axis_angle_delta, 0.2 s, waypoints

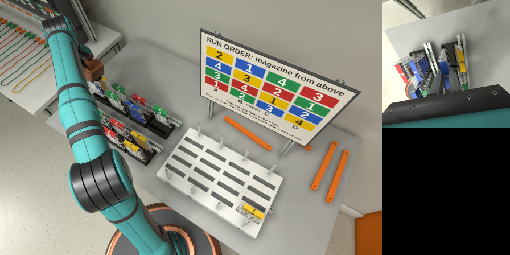R 405 629 179, 0 0 -100, 100 7 0, 13. Base. Camera 154 -116 905, 37 31 -88, 59 -81 -3

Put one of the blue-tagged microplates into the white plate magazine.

position: 0.0 -1.5 7.1; gripper: 0.0
